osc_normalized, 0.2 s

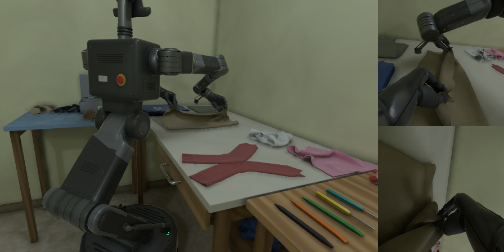R 536 -314 873, -49 -64 -59, 84 -52 -15, 1, tips 15 36 125, 20 51 126, 5 52 125, -12 47 121, -27 49 109. L 372 -40 909, -44 -57 -70, -82 58 4, 2, tips 15 -36 125, 22 -52 126, 5 -53 126, -13 -48 123, -28 -49 109. Base. Camera -771 -694 1139, 87 41 -26, 43 -90 4

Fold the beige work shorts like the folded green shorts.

[0.012, 0.018, -0.008, 0.000, 0.000, 0.000, 1.00, 0.000, 0.000, 0.000, 0.000, 0.000, 0.000, 0.000, 0.000, 0.000, 0.000, 0.000, 0.000, 0.000, 0.000, 0.000, 0.015, 0.019, -0.026, 0.000, 0.000, 0.000, 1.00, 0.000, 0.000, 0.000, 0.000, 0.000, 0.000, 0.000, 0.000, 0.000, 0.000, 0.000, 0.000, 0.000, 0.000, 0.000, 0.000, 0.000, 0.000]
